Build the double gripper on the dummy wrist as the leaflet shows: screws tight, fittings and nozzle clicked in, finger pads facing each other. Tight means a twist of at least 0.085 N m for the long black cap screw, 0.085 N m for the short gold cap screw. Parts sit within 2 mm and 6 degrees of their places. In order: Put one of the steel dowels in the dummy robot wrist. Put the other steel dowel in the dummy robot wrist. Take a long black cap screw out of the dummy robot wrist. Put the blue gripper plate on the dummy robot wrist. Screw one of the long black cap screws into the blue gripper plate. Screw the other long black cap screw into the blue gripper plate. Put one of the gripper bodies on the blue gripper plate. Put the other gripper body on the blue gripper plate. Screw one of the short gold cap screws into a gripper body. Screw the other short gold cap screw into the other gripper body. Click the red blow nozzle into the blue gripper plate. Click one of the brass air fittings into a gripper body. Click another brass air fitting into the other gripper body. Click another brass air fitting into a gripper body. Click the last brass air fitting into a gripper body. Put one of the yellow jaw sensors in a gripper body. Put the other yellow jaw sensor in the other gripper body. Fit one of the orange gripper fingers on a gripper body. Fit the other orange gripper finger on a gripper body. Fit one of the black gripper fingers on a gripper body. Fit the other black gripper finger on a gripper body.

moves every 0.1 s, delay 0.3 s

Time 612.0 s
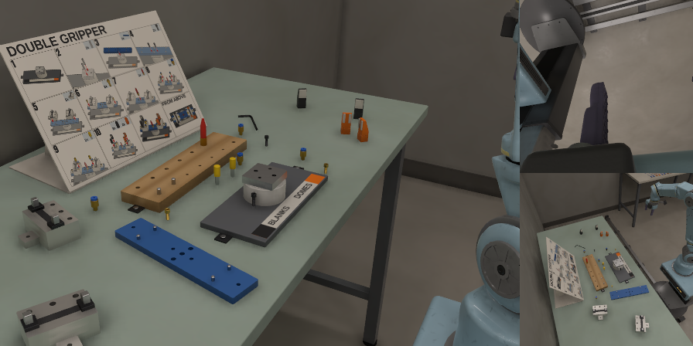C527 R614573491500600500547500588072e579499421

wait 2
R500501500e499496502
Re499492504
Re499489505
Re498487506
Re498485507
R500501500e498485508
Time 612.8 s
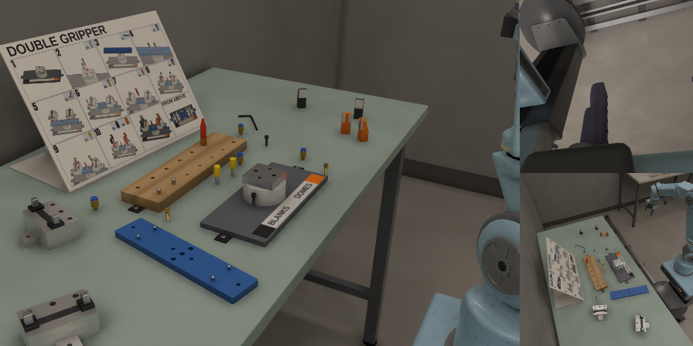C527 R614574491500600500547500588072e579496422

Re498484509
Re498484509
Re498486508
R500500500e498488507
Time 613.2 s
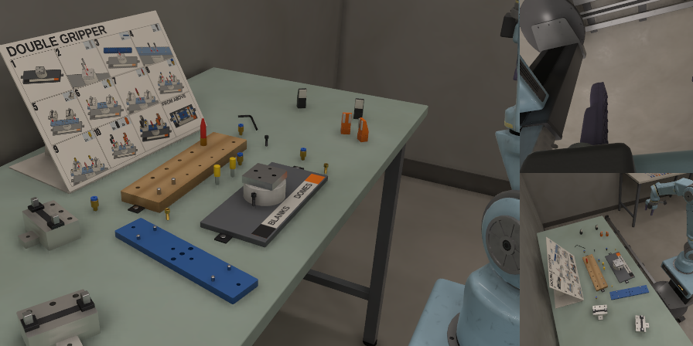C527 R614574491500600500547500588072e578489426

R500499500e499490506
Re499493504
hold
hold
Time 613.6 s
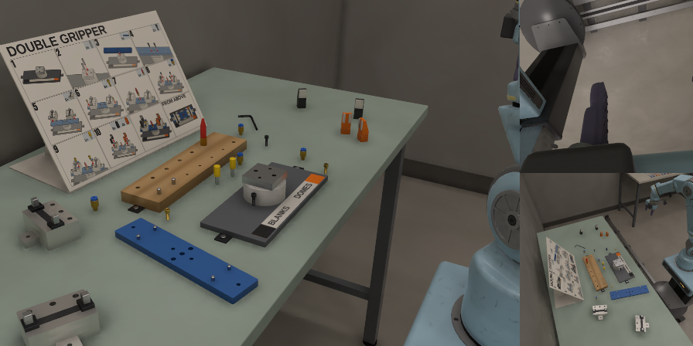C527 R614574491500600500547500588072e577484429

R498499500500500500460
R488502500500500500460
R474506501500500500460
R457509501
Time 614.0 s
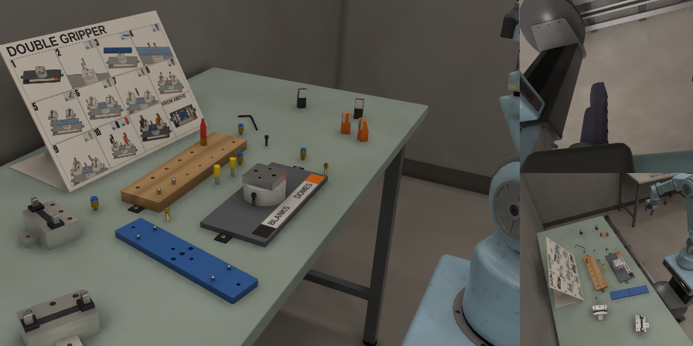C527 R614574491500600500547500588072e577483430

R446512501
R440514501
R438514502500500500460
R438514501500500500460
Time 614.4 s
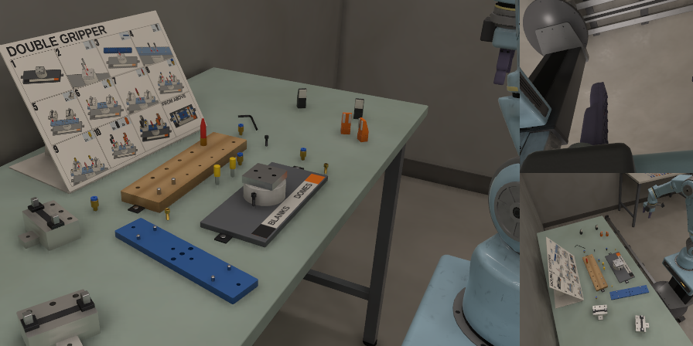C527 R600577491500600500547500588072e572483427

R438514501500500501470e471507500
R438514501
R439514501500500500500
R438514501
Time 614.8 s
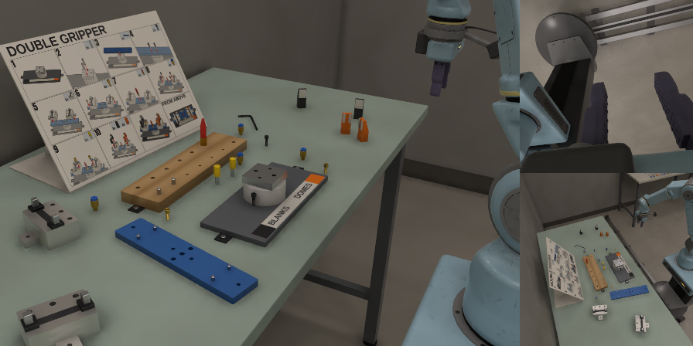C527 R572583492500600500547500588026e560485427

R437514501
R439514501
R438515501
R438515501e464520502
